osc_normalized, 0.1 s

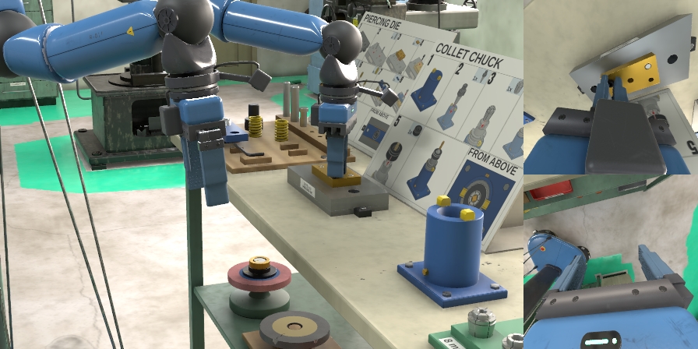R 574 -283 139, 13 -1 -99, 64 -76 9, 94. L 615 154 51, 0 0 -100, -10 100 0, 12. Base. Camera 1061 -1270 489, -37 88 -29, 92 38 0

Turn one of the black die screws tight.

[0.000, 0.000, 0.000, 0.000, 0.000, 0.000, -1.00, 0.000, 0.000, 0.000, 0.000, 0.000, 0.000, 0.43, 0.000, 0.000, 0.000]
